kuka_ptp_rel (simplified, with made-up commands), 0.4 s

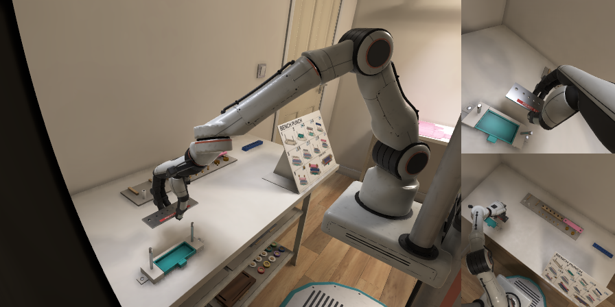R joints -55 32 94 -61 48 77, 526 495 918, 1 0 -100, 100 0 1, 44, tips 21 32 177, 33 97 178, 9 97 178, -14 60 79, -31 59 72. Torso joints 518. Base. Camera -16 913 1406, 57 -71 -41, -76 -64 7

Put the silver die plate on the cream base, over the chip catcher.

PTP_REL {A1 -6.21, A2 -1.78, A3 3.13, A4 -1.94, A5 3.36, A6 5.39}
GRIP(29.5)
